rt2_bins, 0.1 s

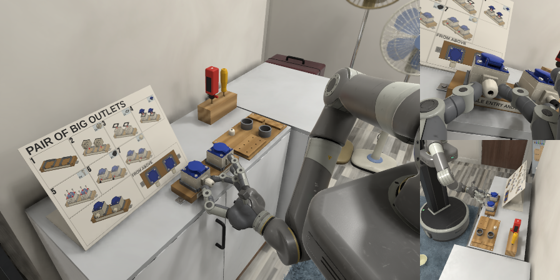R 511 179 50, 92 40 2, 38 -89 26, 20, tips 0 -23 175, 30 96 176, 0 20 178, -30 95 176. Base. Camera -88 411 674, 76 -29 -58, -36 -93 -1

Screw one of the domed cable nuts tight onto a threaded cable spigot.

0 128 128 128 134 132 128 246 128 128 128 128 128 128 128 128 128 128 128 128 128 128 128
